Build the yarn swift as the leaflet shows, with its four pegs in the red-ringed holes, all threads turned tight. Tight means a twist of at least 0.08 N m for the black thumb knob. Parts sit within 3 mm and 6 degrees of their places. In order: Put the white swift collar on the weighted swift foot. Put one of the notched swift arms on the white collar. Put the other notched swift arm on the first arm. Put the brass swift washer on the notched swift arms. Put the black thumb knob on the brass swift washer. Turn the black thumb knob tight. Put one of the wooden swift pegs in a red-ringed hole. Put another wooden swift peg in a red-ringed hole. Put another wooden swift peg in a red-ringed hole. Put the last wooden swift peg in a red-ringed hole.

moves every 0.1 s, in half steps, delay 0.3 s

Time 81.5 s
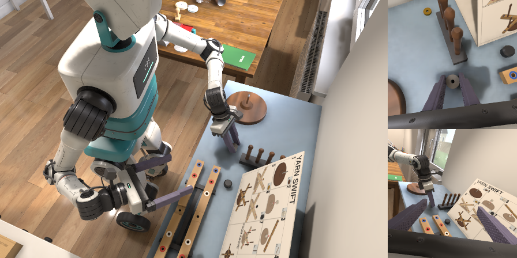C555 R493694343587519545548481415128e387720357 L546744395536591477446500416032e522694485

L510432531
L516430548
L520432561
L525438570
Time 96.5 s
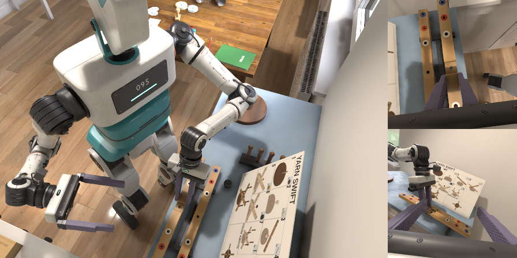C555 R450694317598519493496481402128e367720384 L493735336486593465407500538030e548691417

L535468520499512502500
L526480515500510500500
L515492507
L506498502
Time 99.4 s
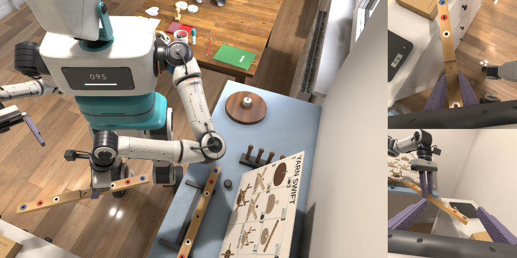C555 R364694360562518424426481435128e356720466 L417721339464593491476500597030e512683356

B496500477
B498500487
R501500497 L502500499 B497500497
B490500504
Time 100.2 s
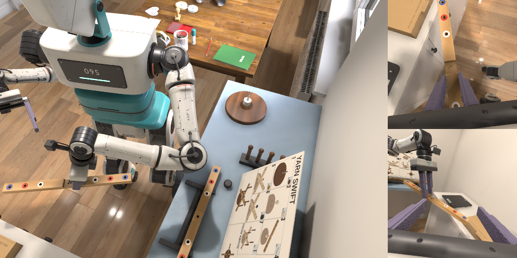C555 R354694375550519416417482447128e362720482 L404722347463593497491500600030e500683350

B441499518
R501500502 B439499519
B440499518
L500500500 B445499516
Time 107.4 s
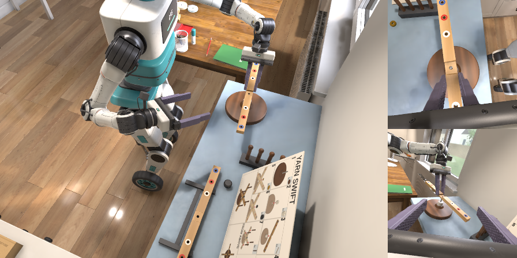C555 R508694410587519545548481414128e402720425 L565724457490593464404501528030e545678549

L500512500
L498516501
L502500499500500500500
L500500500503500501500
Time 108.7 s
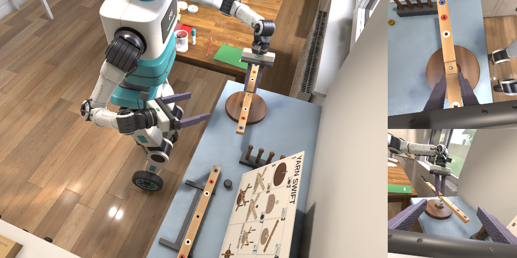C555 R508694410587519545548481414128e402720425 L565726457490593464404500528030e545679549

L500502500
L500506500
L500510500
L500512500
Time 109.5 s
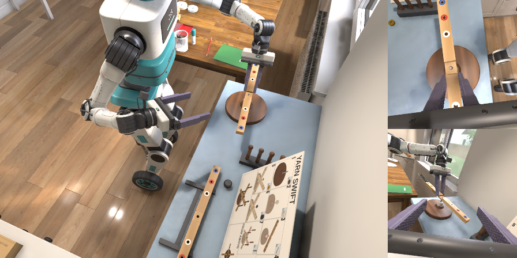C555 R508694411587518545548481414128e402720425 L565725457490593464404501528030e545679549

hold
L500498500500500500500
hold
hold
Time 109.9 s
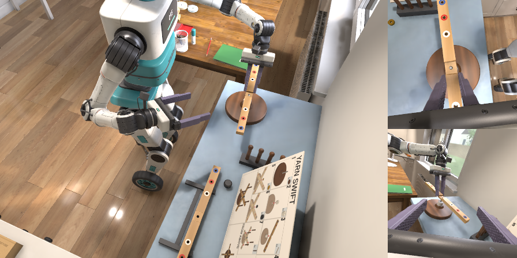C555 R508694410587519545548481414128e402720425 L565726457490593464404501528030e545679549

L500496500500498500500
L500494500
hold
L500498500501500502500
L500502500
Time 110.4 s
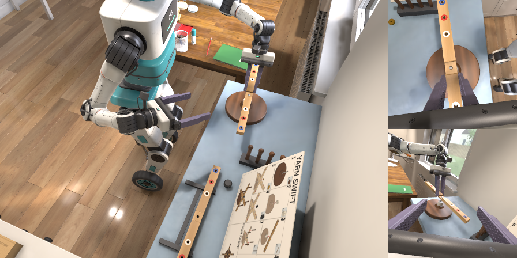C555 R508694410587519545548481414128e402720425 L565725457491593465404501528030e545679549

L500508500
L500510500
L500512500
L500516500502500499500
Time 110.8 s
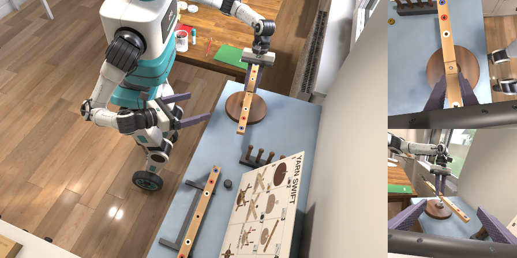C555 R508694410587519545548481414128e402720425 L565725457490593465404500528030e545678549

L502500499500500500500
L500500500
hold
hold
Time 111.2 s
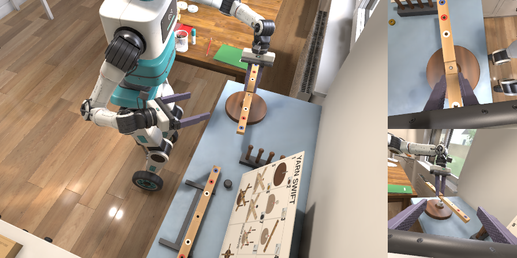C555 R508694411587518545548481414128e402720425 L565725457490593464404500528030e545679549

hold
L500500500500500500500
hold
L500496500502500499500
L500494500
L500494500502500499500
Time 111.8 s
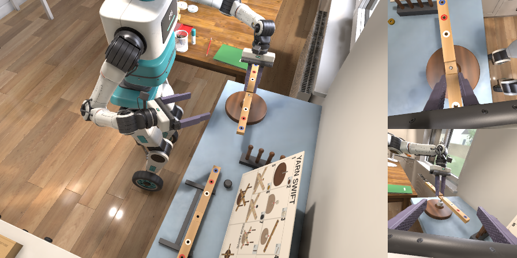C555 R508694410587519545548481414128e402720425 L565726457490593465404500528030e545679549

L498498501
L499502503
L501508502
L500510500
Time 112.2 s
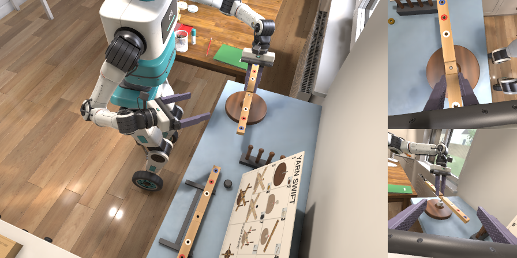C555 R508694410587519545548481414128e402720425 L565725457490594466404500528030e545678548

L500512500
L500516500
L502500499500500500500
L500500500
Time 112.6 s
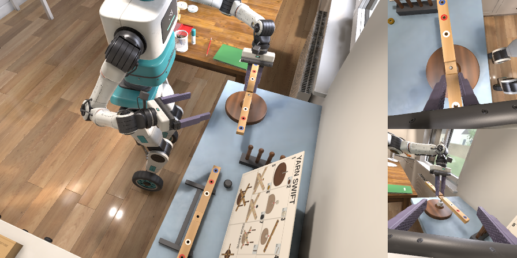C555 R508694411587518545548481414128e402720425 L565725457491593465404501528030e545678549

hold
hold
L500498500500500500500
hold
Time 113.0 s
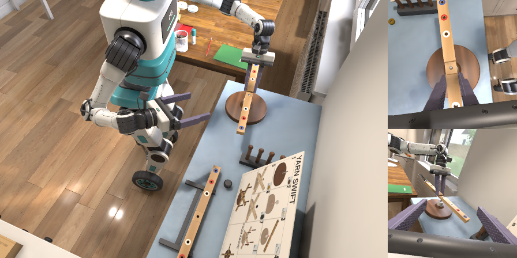C555 R508694410587519545548481414128e402720425 L565726457491593465404501528030e545679549

hold
L500496500
L500494500
L500496500498500501500
hold
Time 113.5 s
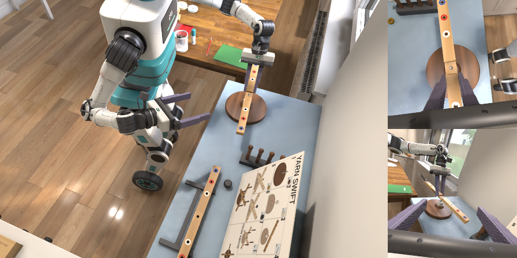C555 R508694410587519545548481414128e402720425 L565726457491593466404501528030e545678549

L500504500
L500506500
L500508500
L500510500
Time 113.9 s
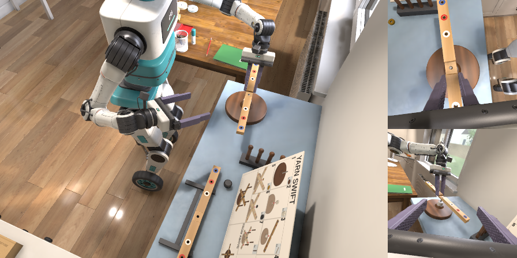C555 R508694410587519545548481414128e402720425 L565725457490593465404500528030e545678549

L500510500
L500508500
L500508500
L500510500
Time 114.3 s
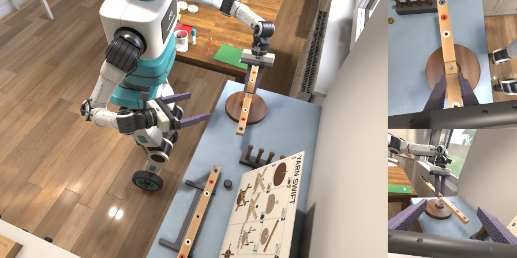C555 R508694410587519545548481414128e402720425 L565727457490593465404500528030e545679549

L500510500
L500508500
L500508500
L500508500
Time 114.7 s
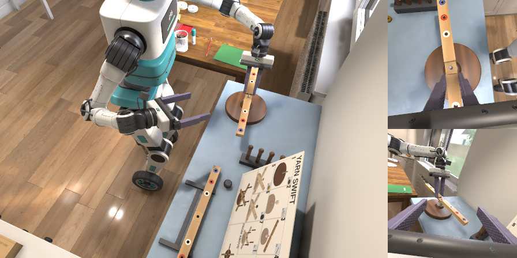C555 R508694410587519545548481414128e402720425 L565729457490593465404500528030e544680549

hold
L500502500
L500500500
hold
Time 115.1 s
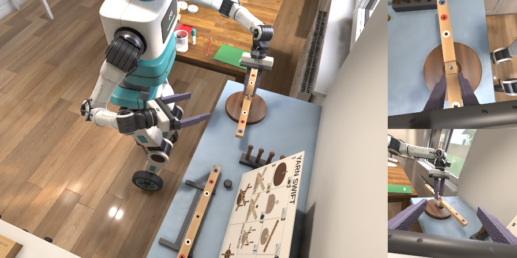C555 R508694410587519545548481414128e402720425 L565731457490593465404500528030e544681549

hold
L500500500500500500518
hold
hold
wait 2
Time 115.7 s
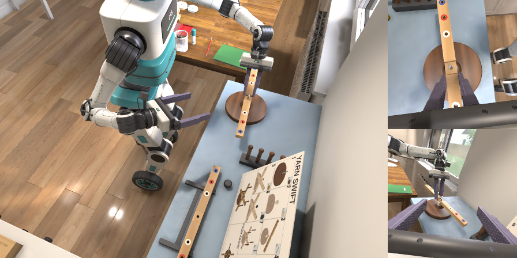C555 R508694410587519545548481414128e402720425 L565731457490593465404500528030e544681549

hold
hold
hold
R514514482498504505488 L500480500
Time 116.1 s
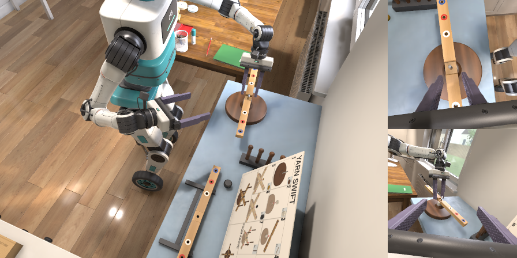C555 R508694410587519545548481414128e402720425 L565731457490593465404500528048e544681549

R525530464494510512481 L501460502
R523536447492514520500 L504448505500498500500
R515536439491516527476 L509444514
R508534438491516531500 L523444533500494500500
R502530439491514531496 L538450555500490500500
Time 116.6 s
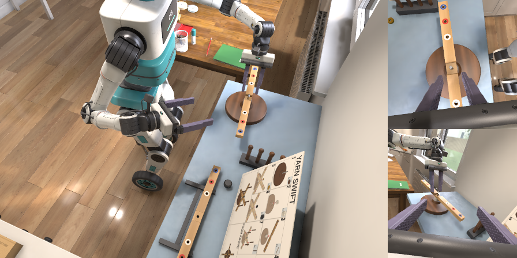C555 R512698405588525540545482413127e403720422 L565726457490593465404501528048e545679549

R497524444491514531500 L549468574501490502500
R494522445491516533497 L554486580501490502500
R491520444493518532500 L555500582500490500500
R490518447494520529497 L554504580500490500500
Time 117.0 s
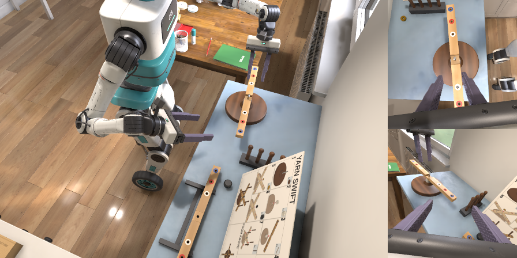C555 R513706392583548528539485409100e403716406 L571714466493593464403501522048e546673555

R489514450495524527500 L549508574500490500500
R488512452496526524497 L544508563502492499500
R488510452497528521500 L534506548502494499500
R489510454501530520500 L523504533
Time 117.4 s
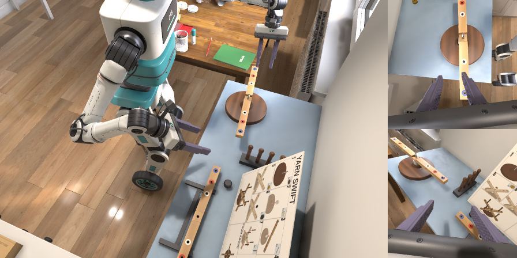C555 R511710380573567514529489405094e404709391 L583714485495593464401500515048e544672566

R489508459502532517500 L510504517
R491508462501534515496
R492506464502534513500 L500500500
R492504464503534512500
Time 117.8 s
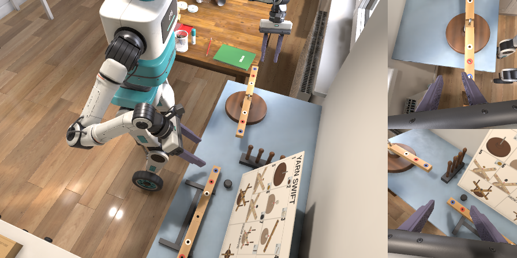C555 R509712369562578499509491401091e406703382 L589715494496593464401500511048e543671572

R491506467504534509500
R492504469503534507496
R492504469503536505500
R492504470503536505500
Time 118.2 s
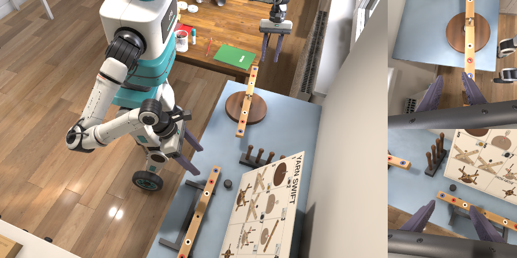C555 R507713361552584485483493402087e409698376 L589715494496593464401500511048e543671572

R491504473503536505500
R493502472504536503497
R493502472504534503500
R492504475504534503500
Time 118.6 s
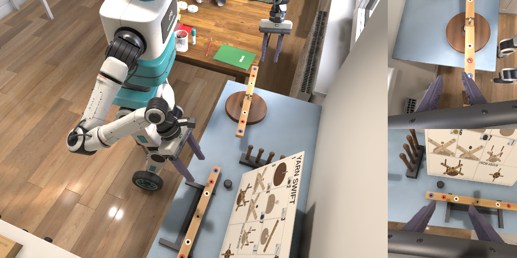C555 R505714354542587474458494410083e412695372 L589715494496593464401500511048e543671572

R494504474503536501500e513476481
R494504474503536501496e508460474
R494502474503536501500e510462475
R495504476503536501500
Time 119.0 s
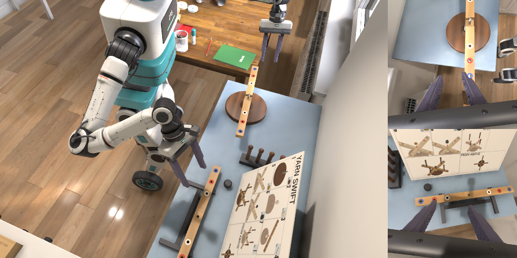C555 R504715348532588466435495424080e416692368 L589715494496593464401500511048e543671572

R498504477502536499500
R496504478502536499495e517466481
R498504477502536499500e516460479
R500506478502534499497
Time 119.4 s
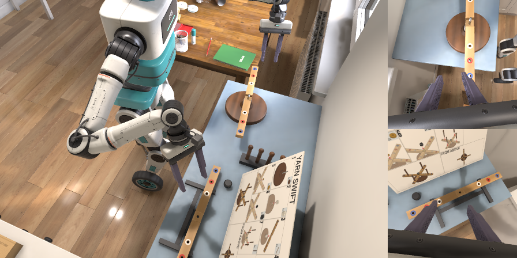C555 R503716343521589461416496446076e419685362 L589715494496593464401500511048e543671572

R503506479502534499500
R503506479502536499496
R506508480502536499500
R509512482502534499496
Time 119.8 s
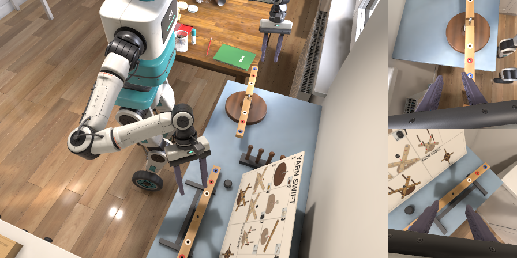C555 R503717338511590457405497470068e423677358 L589715494496593464401500511048e543671572

R511512486501530497500e532370483
R507510488501530497500e539352494
R509514491504530498495e555382504
R518522496505532497500e565428506
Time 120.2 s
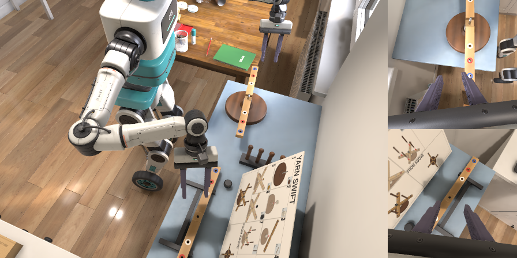C555 R504719333499590457400498497060e429663354 L589715494496593464401500511048e543671572

R521526499505532496495
R518528500505530496500
R512528501505524496500
R508528503504516498500
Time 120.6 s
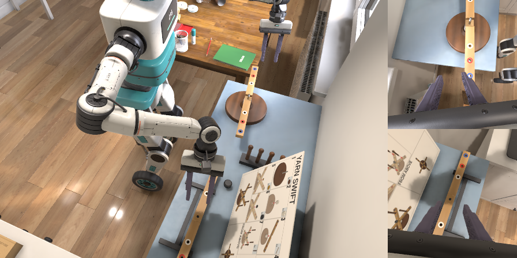C555 R507723331490591460402499521050e441637354 L590715494496593464401501511048e543671572

R504522503504508498500
R501510502
R500502500499500498497
R500500500500500500497
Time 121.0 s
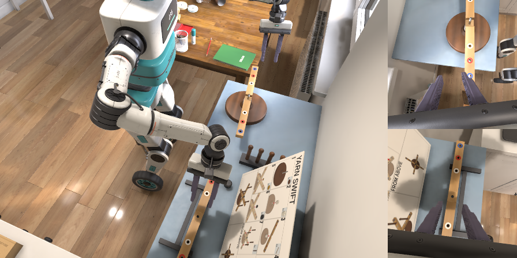C555 R509729332485592465407499537050e451633355 L589715494496593464401500511048e543671572

R500500500500500500500
hold
hold
hold
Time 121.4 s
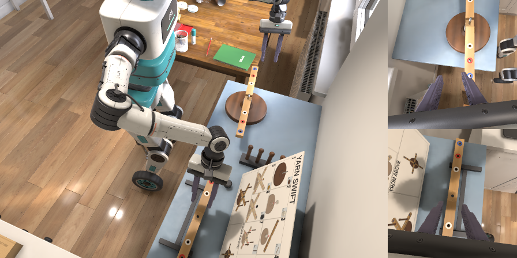C555 R509730332486593466407500538047e452634355 L589715494496593464401500511048e543671572

R499522498
R500542496
R501546497
R502540499
R500536500
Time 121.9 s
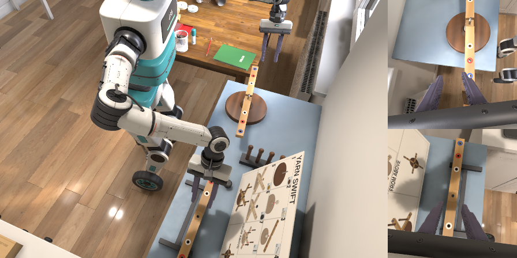C555 R509732332486593465407500538047e452634355 L589715494496593464401500511048e543671572

R500532500
R500520500
hold
hold
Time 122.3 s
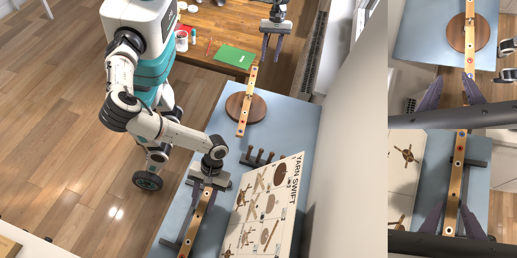C555 R509741331486593465407500538047e457636355 L589715494496593464401500511048e543671572

R500498500500498500460
R500500500500498500460
R500500500500500500460
hold
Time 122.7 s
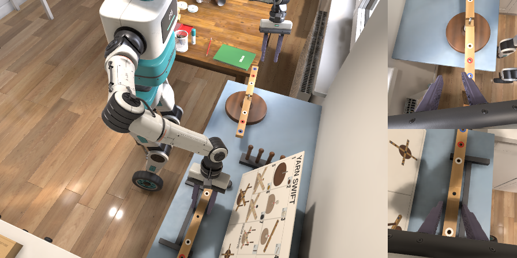C555 R509744332486593465407500538047e458637355 L589715494496593464401500511048e543671572

R500500500500500500461
hold
hold
hold
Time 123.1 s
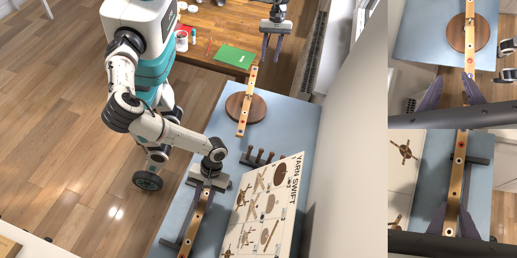C555 R509744332486593465407500537029e458637355 L589715494496593464401500511048e543671572

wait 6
R500480500
R500460500
R500452500
R500448500e478492500
R500436500499492503500e466494499
R501424502499484503500
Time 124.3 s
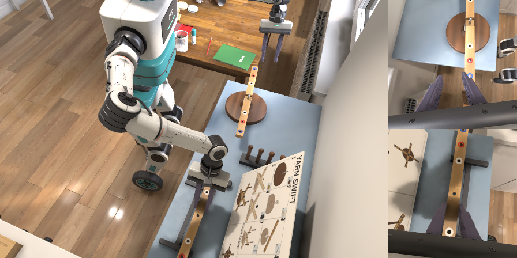C555 R509740331487593465407501537029e456636355 L590715494496593464401500511048e543671572

R502412504500478500500
R501404502500474500500
R502410504498470501500
R501422506499468503500
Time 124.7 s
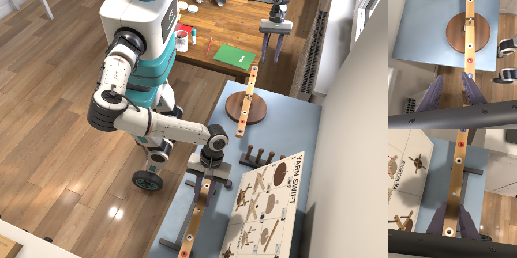C555 R510726332488593464405500531029e448634355 L590715494496593464401500511048e543671572

R502432508501466502500
R503440510500464500500
R502448513498464501500e476536496
R502450514498466501500
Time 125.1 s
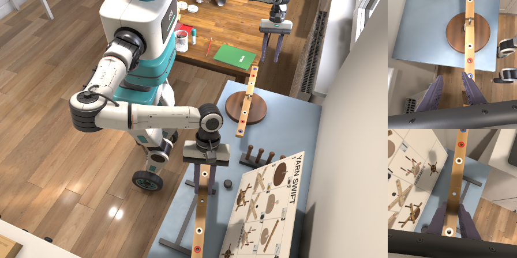C555 R510706333497593463400500508029e437635354 L589715494496593464401500511048e543671572

R502454517500466500500
R501460520500464500500
R501466521500464500500
R503470525500466500500
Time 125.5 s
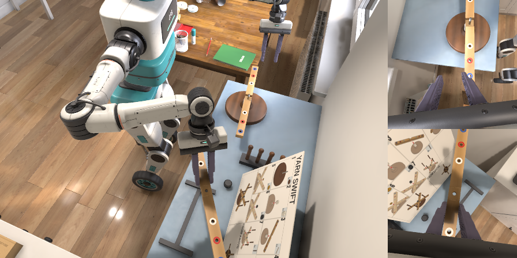C555 R510694336507593463402500481029e432643354 L589715494496593464401500511048e543671572

R503474530498466501500
R505478533498464501500
R504484536500464500500
R504488536500466500500
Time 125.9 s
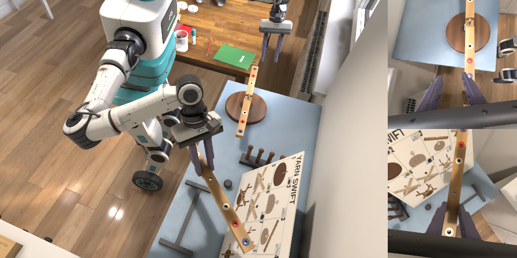C555 R511686340517593467411500454029e431653353 L589715494496593464401500511048e543671572

R505492538500466500500
R506496539501464502500
R507500541501464502500
R507500543502466499500
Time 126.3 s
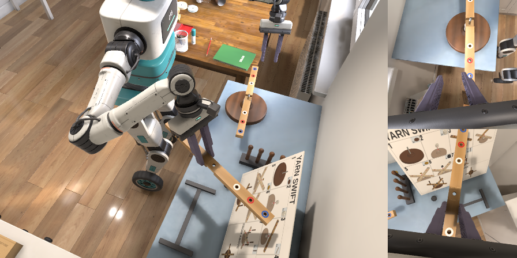C555 R512682348526593472427500432029e432659353 L589715494496593464401500511048e543671572

R506502546502466499500e498514501
R507504541500468500500e494500501
R503504525500480500500e494500501
hold
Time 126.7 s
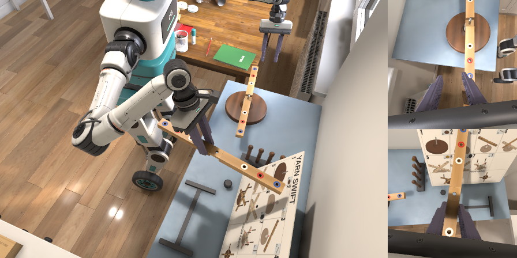C555 R513682357532593481449500414029e433663353 L589715494496593464401500511048e543671572

hold
hold
hold
Re506512499
